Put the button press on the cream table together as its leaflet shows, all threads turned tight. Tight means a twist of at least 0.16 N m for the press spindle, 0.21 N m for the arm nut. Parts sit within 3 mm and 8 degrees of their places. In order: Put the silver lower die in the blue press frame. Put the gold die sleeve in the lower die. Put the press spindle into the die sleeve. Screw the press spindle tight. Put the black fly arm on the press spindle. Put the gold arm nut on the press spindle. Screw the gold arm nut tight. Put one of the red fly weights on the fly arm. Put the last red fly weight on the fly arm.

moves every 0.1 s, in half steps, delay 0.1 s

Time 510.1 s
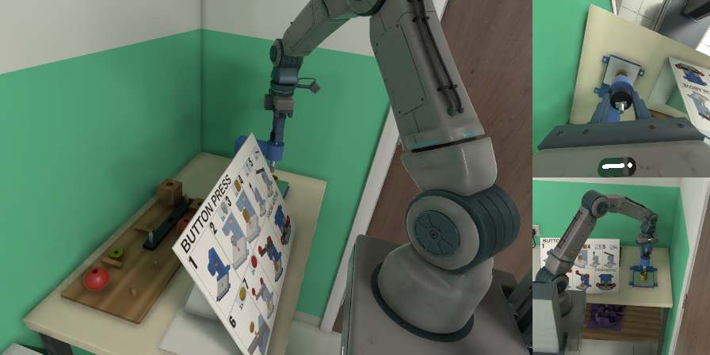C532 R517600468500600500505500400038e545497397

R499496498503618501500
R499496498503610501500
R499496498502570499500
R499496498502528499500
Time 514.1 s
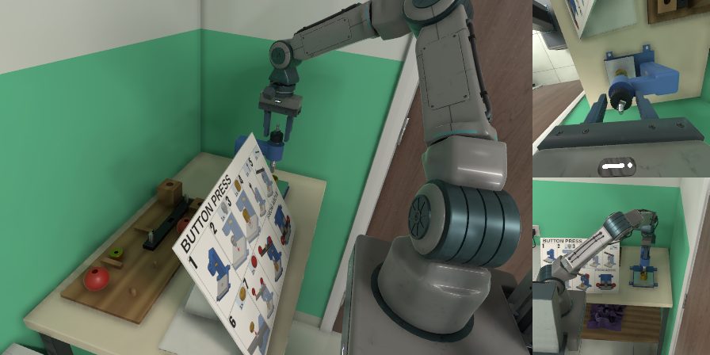C532 R516600467500600500407500536051e578506414

R502500499500500500460
R500500500500500500460
R500500500500500500490
R500500500500508500490
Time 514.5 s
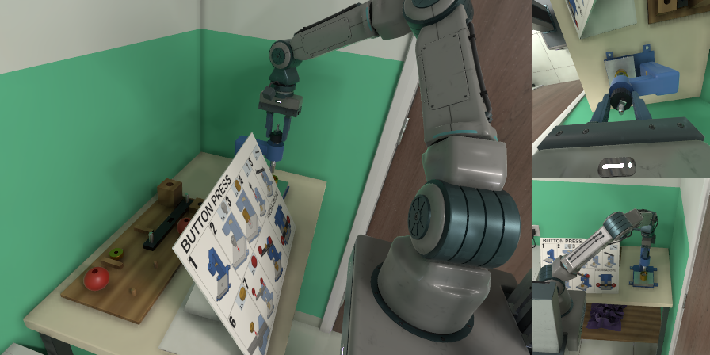C532 R517600467500600500407500536037e578506414

R500500500500550500490
R500500500500594500500
R501500502500618500500
R503500501502622499500e472484481
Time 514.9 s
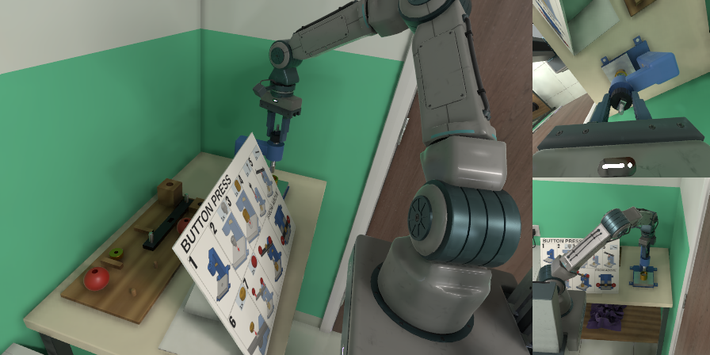C532 R516600468500600500431500572037e575504413

R503500501502622499500
R503500501502622499500
R503500501502622499500
R502500499502622499500
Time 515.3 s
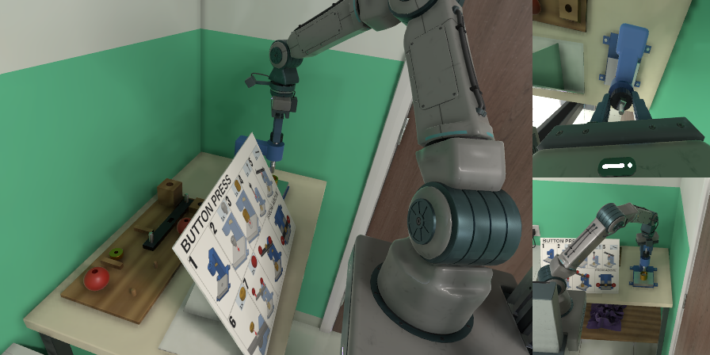C532 R516600468500600499511501599037e569501409

R502500499504622498500
R504500498504622498500e470488482
R504500498504622498500
R504500498502624499500
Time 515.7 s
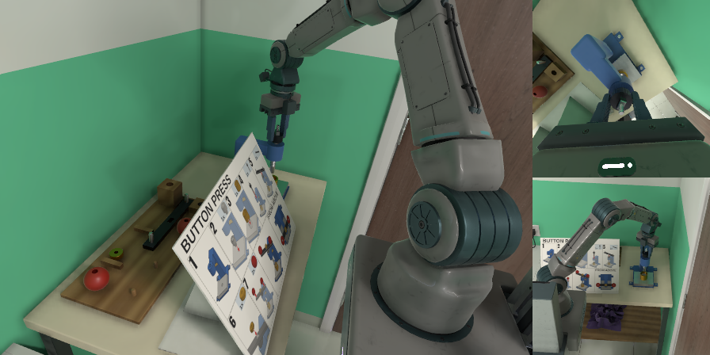C532 R516601468499600499576501565037e562499406

R503500496502624499500
R501500497502622499500
R501500497502622499500
R501500497502622499500e471498484
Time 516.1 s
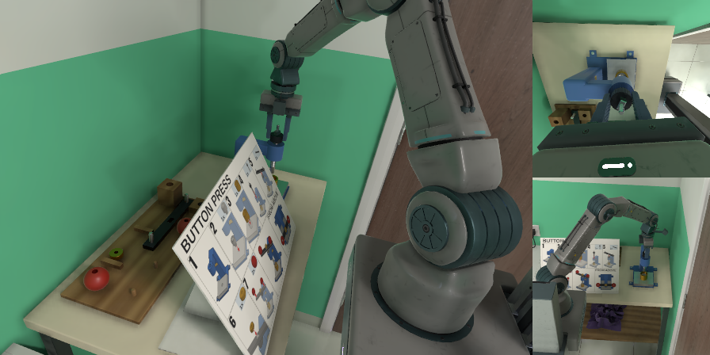C532 R517601468499600500596501472037e555497402

R501500497502622499500
R499500498500622500500
R499500498500622500500
R499500498502622499500
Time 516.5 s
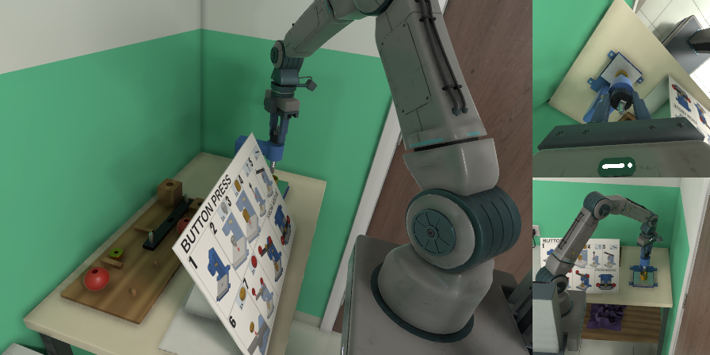C532 R517601468500600500550500413037e549497399

R497500499502622499500
R497500499502622499500e471504488
R498500501502622499500
R498500501503614501500
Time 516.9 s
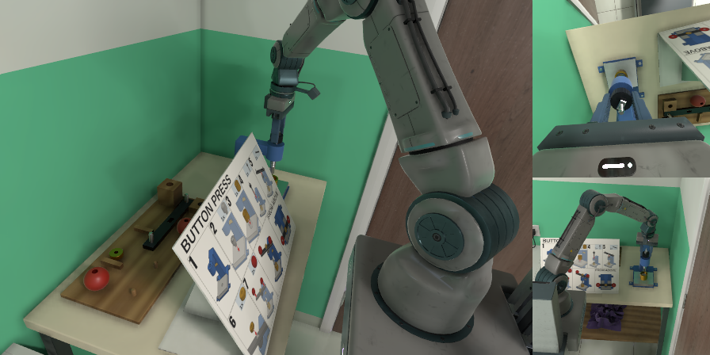C532 R517601468500600499456499410037e542498396

R498498501502574499500
R499498503502530499500
hold
hold
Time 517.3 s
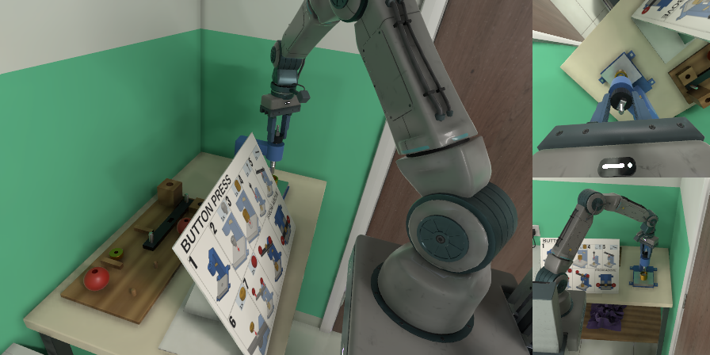C532 R517601468500600499422499438037e538499394

R499498503502498499514
hold
hold
hold
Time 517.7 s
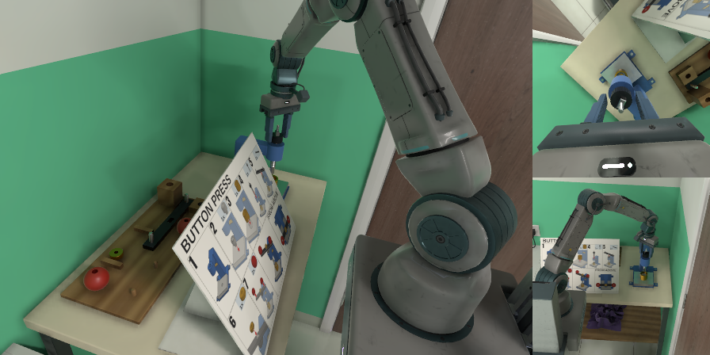C532 R517601468500600500422500438051e538499394

R500500500500492500500
R500500500500452500500
R500500500500408500500
R500500500500382500500
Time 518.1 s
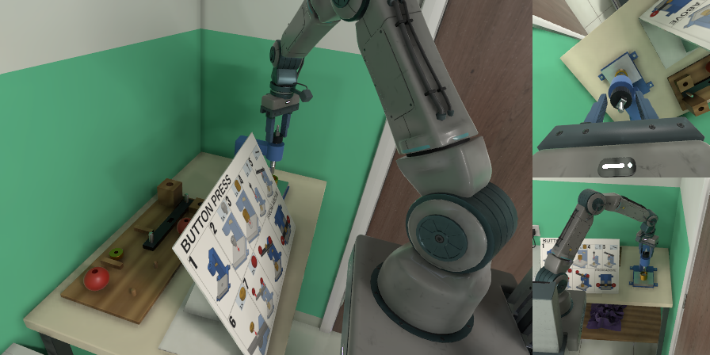C532 R517601468500600500437500422051e539498395

R502500499500378500500
R500500500497378499500e536496517
R500498500497378499500
R501498502499378498500
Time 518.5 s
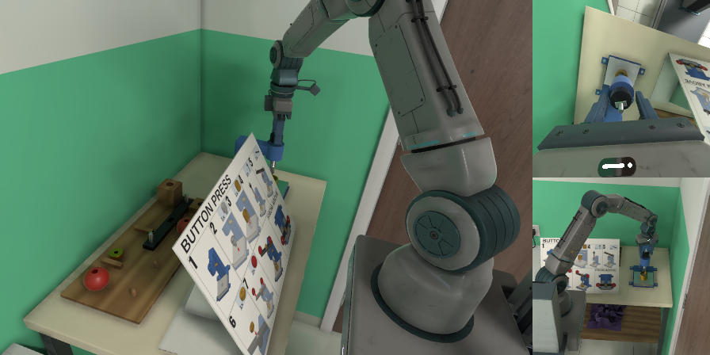C532 R517601468500600500519500402051e545497397

R501500497500378500500
R499500498498378501500
R500500500497378499500e537502518
R501500502499378498500
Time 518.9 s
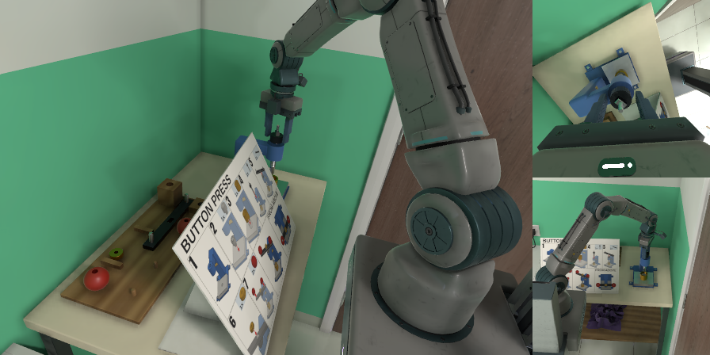C532 R517601468500600500587500451051e552497400

R500500500500378500500
R499500498497378499500
R500500500497378499500
R501502502497378499500e536510519
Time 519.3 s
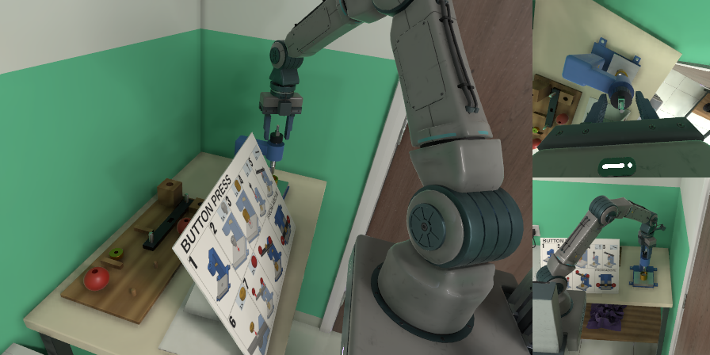C532 R517601468500600500593500536051e558498404

R502500499500376500500
R500500500500378500500
R499500498499378498500
R500500500499378498500e534516520
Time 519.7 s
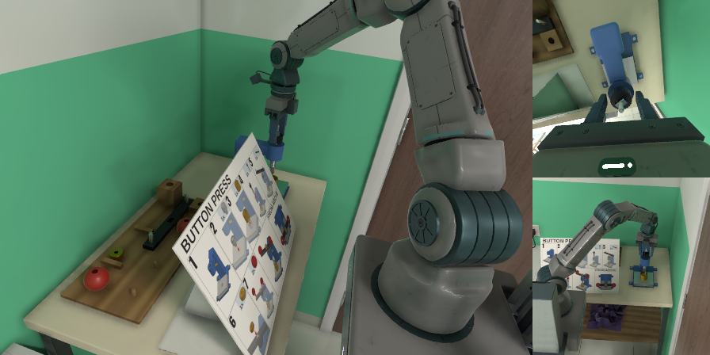C532 R517601468500600500533500594051e565499407

R500500500497378499500
R500500500497378499500
R500500500497378499500
R500500500500378500500
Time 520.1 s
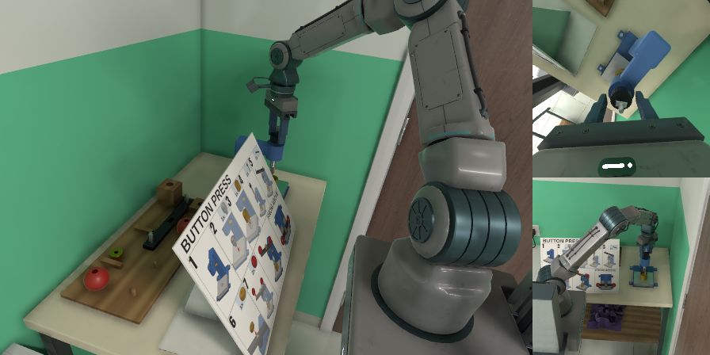C532 R517601468500600500449500586051e572503411

R502500499500386500500e534520520
R500500500500426500500
R500502500500470500500
hold
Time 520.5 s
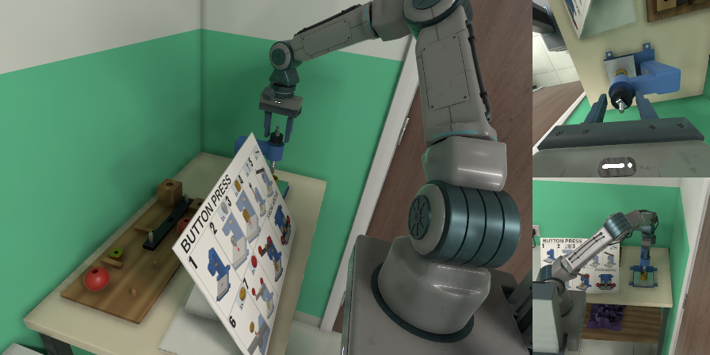C532 R517601468500600500407500537051e578506415

R499500498
R500500500500502500460
R500500500500500500460
R500500500500500500460
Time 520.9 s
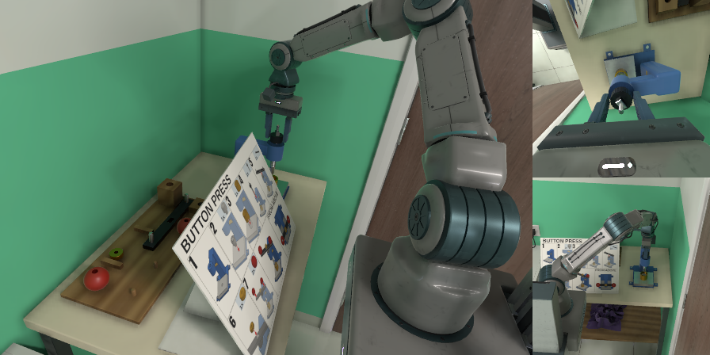C532 R517601468500600500407500537037e578506415

R500500500500500500490
R500500500500508500490
R500500500500548500490
R500500500500594500500
R500500500501618502500
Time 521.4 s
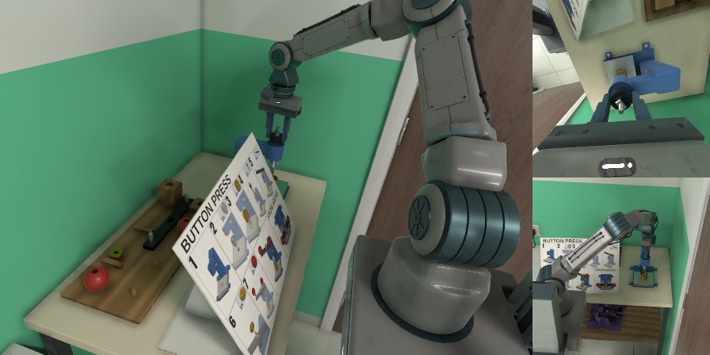C532 R517601468500600500412500548037e577506414

R500500500503622501500
R500500500503622501500
R501500502503622501500e473484483
R501500502503622501500
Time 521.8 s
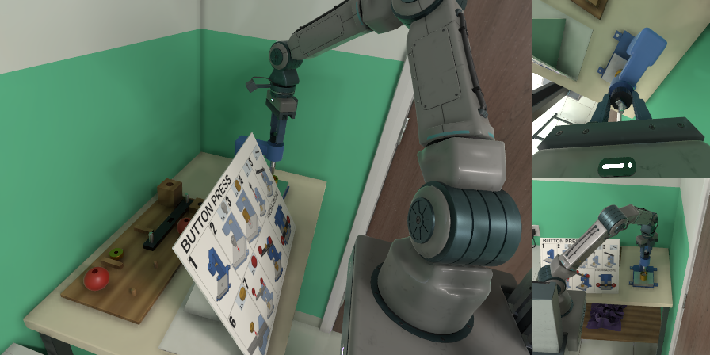C532 R517601468500600499478501598037e570502410

R502500499503622501500
R502500499504622498500
R502500499502624499500
R502498499502624499500e470492482
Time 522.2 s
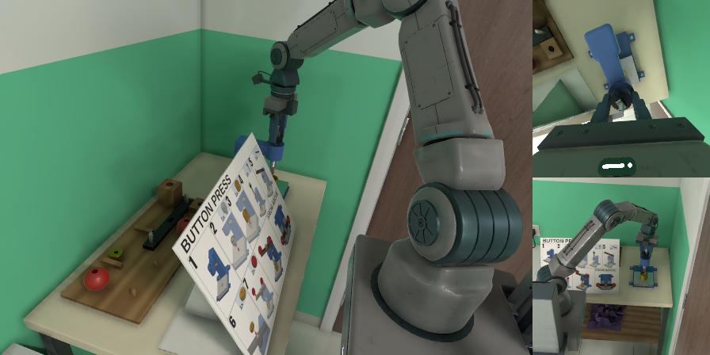C532 R517601468499600499561501580037e564499407

R502498499502622499500
R502498499502622499500
R500498500502622499500
R500498500502622499500
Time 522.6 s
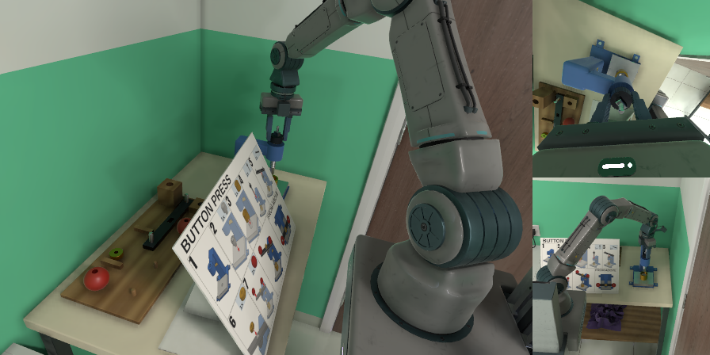C532 R517602468499600499600501504037e557498403

R502498499502622499500
R500498500502622499500e472498486
R500498500502622499500
R500498500502622499500
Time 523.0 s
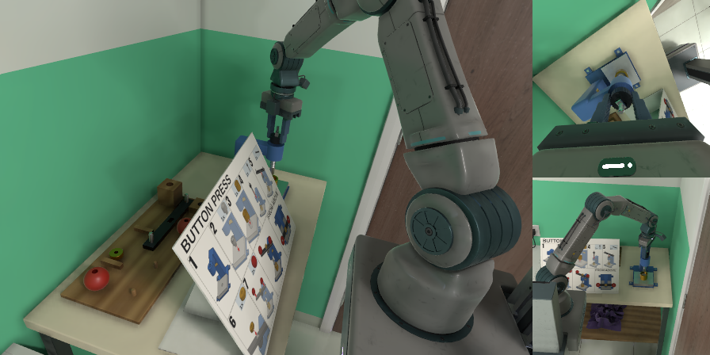C532 R517602468499600500575500434037e550497400

R500498500502622499500
R500498500502622499500
R500498500502624499500
R500498500502624499500e472504486
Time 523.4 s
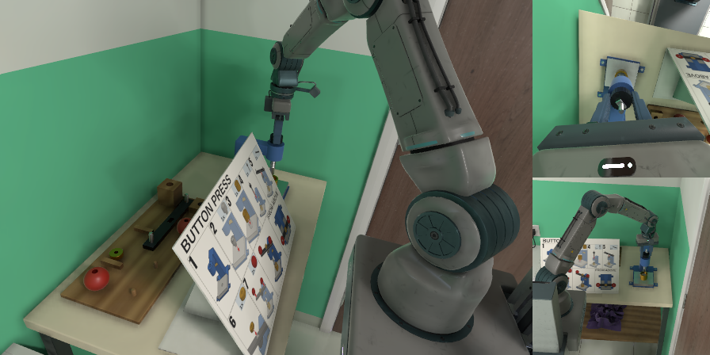C532 R517602468500600499487499401037e544498397

R500498500502614499500
R500498500502574499500
hold
hold
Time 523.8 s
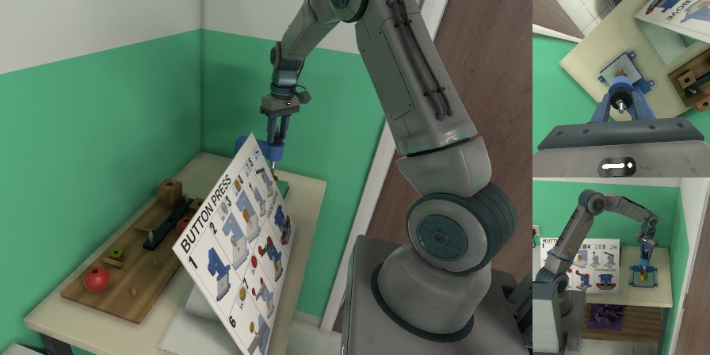C532 R517602468500600499423499436037e538499395

R500498500502500499500
R500498500502500499514
hold
hold
